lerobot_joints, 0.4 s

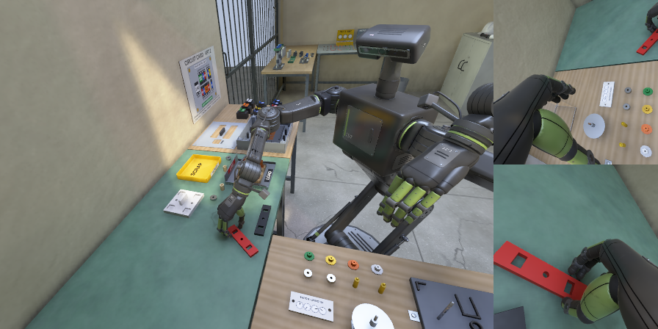R joints 86 7 -100 62 64 -51 55, 634 40 871, -1 6 -100, 97 24 0, 34, tips 14 23 124, 24 71 125, 7 72 125, -10 43 56, -22 42 51. L joints 107 85 -56 121 96 -103 35, 337 372 1171, 0 0 -100, -100 0 0, 96, tips 15 12 123, 21 -106 124, 4 -106 125, -13 -107 122, -28 -104 102. Torso joints 385. Base. Camera 737 584 1537, -25 -78 -58, -93 36 -8
{"right_j1.pos": 86.4, "right_j2.pos": 7.1, "right_j3.pos": -99.8, "right_j4.pos": 62.3, "right_j5.pos": 63.6, "right_j6.pos": -51.1, "right_j7.pos": 55.1, "right_grip.pos": 35, "right_thumb_x.pos": 14.1, "right_thumb_y.pos": 22.5, "right_thumb_z.pos": 124.2, "right_index_x.pos": 23.9, "right_index_y.pos": 71.4, "right_index_z.pos": 125.2, "right_middle_x.pos": 7.1, "right_middle_y.pos": 71.7, "right_middle_z.pos": 125.3, "right_ring_x.pos": -10.2, "right_ring_y.pos": 43.0, "right_ring_z.pos": 55.8, "right_little_x.pos": -21.9, "right_little_y.pos": 41.7, "right_little_z.pos": 50.8, "left_j1.pos": 107.0, "left_j2.pos": 85.3, "left_j3.pos": -55.6, "left_j4.pos": 120.5, "left_j5.pos": 96.0, "left_j6.pos": -103.3, "left_j7.pos": 35.4, "left_grip.pos": 100, "left_thumb_x.pos": 15.1, "left_thumb_y.pos": 12.0, "left_thumb_z.pos": 123.1, "left_index_x.pos": 21.1, "left_index_y.pos": -105.7, "left_index_z.pos": 124.2, "left_middle_x.pos": 4.0, "left_middle_y.pos": -106.2, "left_middle_z.pos": 125.3, "left_ring_x.pos": -12.5, "left_ring_y.pos": -106.9, "left_ring_z.pos": 121.5, "left_little_x.pos": -28.1, "left_little_y.pos": -104.4, "left_little_z.pos": 102.2, "t1.pos": 385.1, "forward.pos": 0.0, "left.pos": 0.0, "turn_left.pos": 0.0}

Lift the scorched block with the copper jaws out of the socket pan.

{"right_j1.pos": 87.8, "right_j2.pos": 7.4, "right_j3.pos": -98.8, "right_j4.pos": 63.2, "right_j5.pos": 64.6, "right_j6.pos": -52.8, "right_j7.pos": 54.5, "right_grip.pos": 45, "right_thumb_x.pos": 15.2, "right_thumb_y.pos": 17.7, "right_thumb_z.pos": 124.2, "right_index_x.pos": 23.9, "right_index_y.pos": 76.4, "right_index_z.pos": 125.2, "right_middle_x.pos": 6.3, "right_middle_y.pos": 75.6, "right_middle_z.pos": 125.4, "right_ring_x.pos": -10.1, "right_ring_y.pos": 42.0, "right_ring_z.pos": 62.7, "right_little_x.pos": -21.0, "right_little_y.pos": 39.5, "right_little_z.pos": 57.3, "left_j1.pos": 106.9, "left_j2.pos": 85.3, "left_j3.pos": -55.6, "left_j4.pos": 120.5, "left_j5.pos": 96.0, "left_j6.pos": -103.2, "left_j7.pos": 35.4, "left_grip.pos": 100, "left_thumb_x.pos": 15.1, "left_thumb_y.pos": 12.0, "left_thumb_z.pos": 123.1, "left_index_x.pos": 21.1, "left_index_y.pos": -105.6, "left_index_z.pos": 124.2, "left_middle_x.pos": 4.0, "left_middle_y.pos": -106.2, "left_middle_z.pos": 125.3, "left_ring_x.pos": -12.5, "left_ring_y.pos": -106.9, "left_ring_z.pos": 121.5, "left_little_x.pos": -28.1, "left_little_y.pos": -104.4, "left_little_z.pos": 102.2, "t1.pos": 385.1, "forward.pos": 0.0, "left.pos": 0.0, "turn_left.pos": 0.0}
